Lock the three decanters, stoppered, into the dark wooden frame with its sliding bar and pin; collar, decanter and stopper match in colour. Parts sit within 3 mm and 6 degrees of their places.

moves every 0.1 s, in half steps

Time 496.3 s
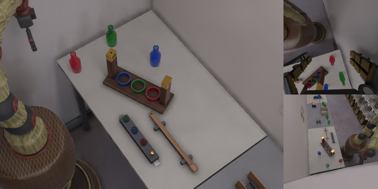C561 R384854517500600500468500595132e384747419

R499496498
B504499500
B513495500
R501498496 B525491500
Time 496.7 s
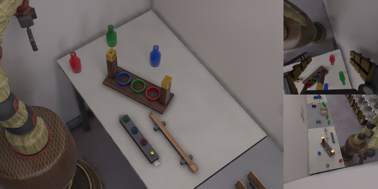C561 R386854517500600500468500595132e386747420

B533488500
B536487500
B532488500
B522492500
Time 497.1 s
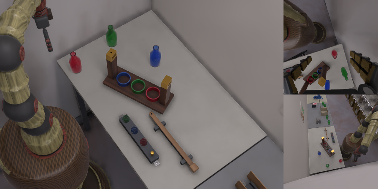C561 R403854517499600500468500595132e400747419

hold
hold
hold
hold
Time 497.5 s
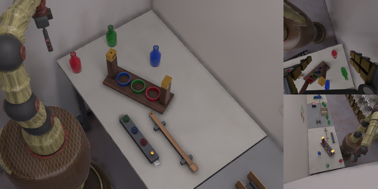C561 R401854517500600500467500595132e403747419

hold
hold
hold
hold
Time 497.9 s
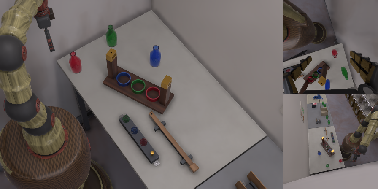C561 R403854517500600500468500595132e403747419

hold
hold
R505498504500498500460
R514500510500494500460
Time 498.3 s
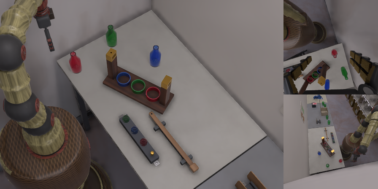C561 R403854518500600500467500594132e403747420

R523514521500484500460
R529528529500474500500
R531540530501466498500
R529544529502464499500
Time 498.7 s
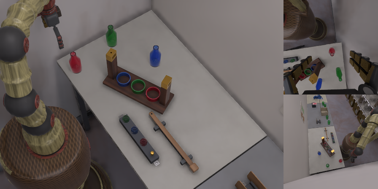C561 R409860524500600499450500586128e403747428

R526548520502464499460
R523550515502464499460
R520554510502462499460
R518554509502462501460
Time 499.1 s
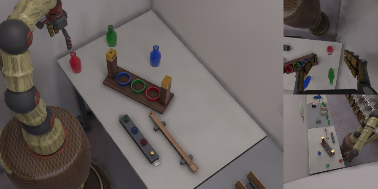C561 R414871527500600500429500570095e404749436

R516556509500464500460
R516556509501464498460
R514558508502464499467
R515556506502466499500
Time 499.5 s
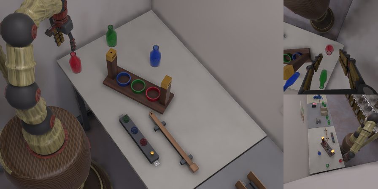C561 R417882530500600500415500553062e406752445

R510550503502476501500
R506540502
R502524501
R501510498501500498500
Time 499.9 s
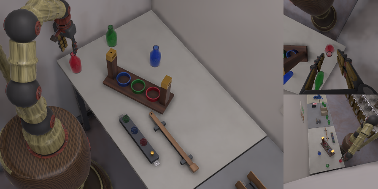C561 R419891531499600500410499544048e407755451

R499500498
hold
hold
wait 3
R497494495
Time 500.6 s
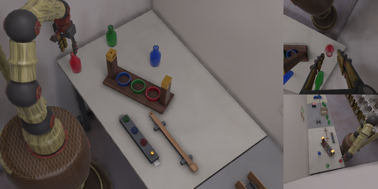C561 R419892531500600500410500543048e407755451

hold
R497494495
R499496496
hold
hold
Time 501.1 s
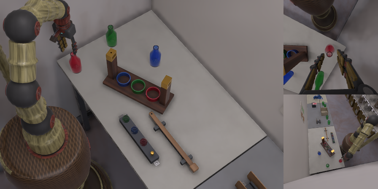C561 R418891530500600500410500543048e407754450

R506504500
R514512502
R514526502
R506536500
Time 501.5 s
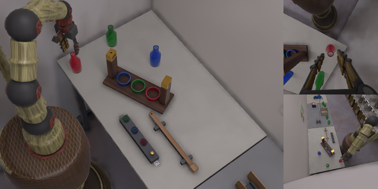C561 R421894531500600500410500543048e408756453

R499542498
R497540497500500500470
R499532498
R499526496
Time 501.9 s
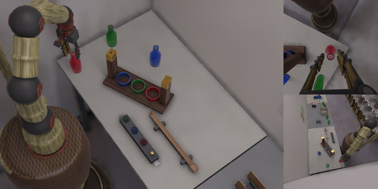C561 R421903531500600500410500543048e409758459

hold
R499502496
hold
hold
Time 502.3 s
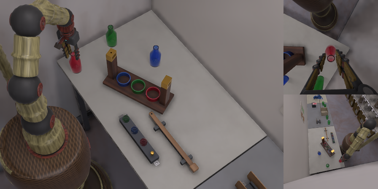C561 R421905531500600500410500543033e409759460

hold
hold
hold
R499484498
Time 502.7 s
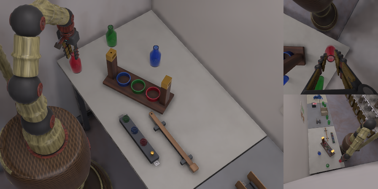C561 R421905531500600500410500544027e409759460

R501472496
R513460485502498501500
R528456468500496500500
R545452451500486500500
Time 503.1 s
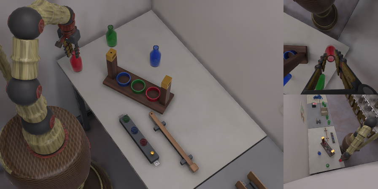C561 R423899529500600501409499542027e410756454

R559448438500474500500
R565450433500466500500
R564454435499462498500
R561460439499460498500
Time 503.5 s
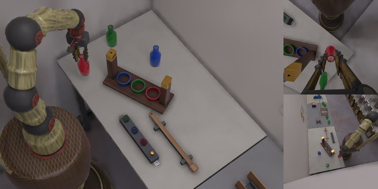C561 R436889516499600501403499523027e411752440

R561460441499458498500
R565460440499458498500
R569462441499458498500
R574468444499458498500
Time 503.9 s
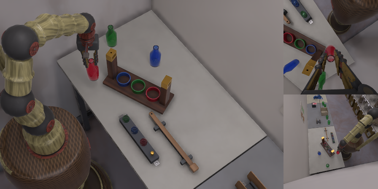C561 R447883506499600501400499498027e410750431

R577476449498458499500
R584484462498460499500
R589494472499460498500
R593502479499460498500
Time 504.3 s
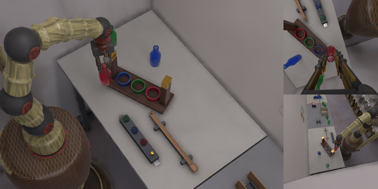C561 R465879497499600501406499467027e413750430

R593506481499458498500
R592508483499458498500
R594508483501458498500
R594508485501460498500
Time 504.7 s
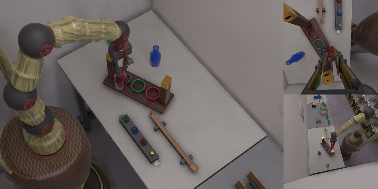C561 R484881494499600500419499441027e422752435

R593510487501460498500
R593512487499458496500
R593514487499458496500
R593514487501466498500
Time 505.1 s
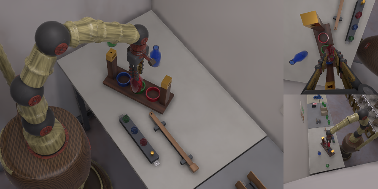C561 R503884491500600499439499421027e434755440

R589516488501474498500
R567518490501484498500
R540520493
R515514498
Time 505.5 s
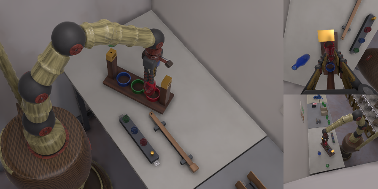C561 R517888490500600499449499414027e444760443

R502506499
hold
hold
hold
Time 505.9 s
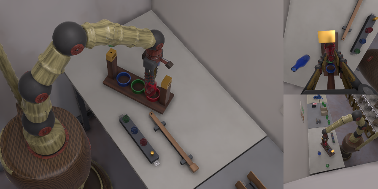C561 R517890490500600499449500414027e444760444

R501488496
R501478498
R509474498
R517482499500498500500
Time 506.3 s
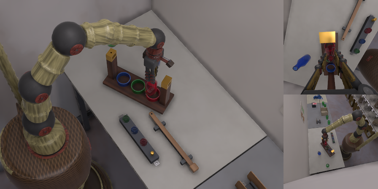C561 R518887490500600499449500414027e444760443

R515502498
R507518498
R501518498
R499506498502500499500
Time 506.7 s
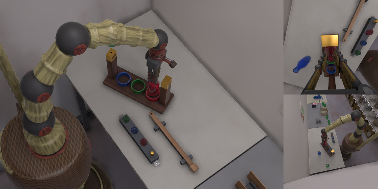C561 R521889490500600499450499414027e446761444

hold
hold
hold
hold
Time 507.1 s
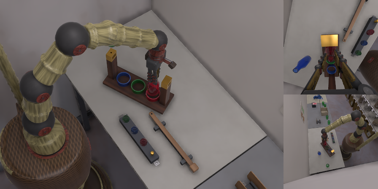C561 R521890490501600500450500414027e446761444

R501504498
R501510496
R499516496
R499518498
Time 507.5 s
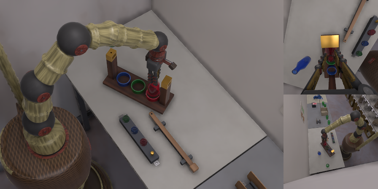C561 R521892490501600500450500414027e447762445

R499526498
R499530498
R499526498
R499516498
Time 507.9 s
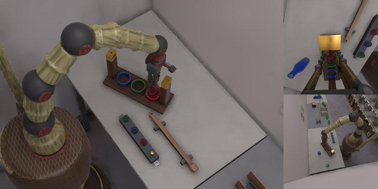C561 R521898490500600500450500414027e450764446

hold
hold
R497500497500500500512
hold
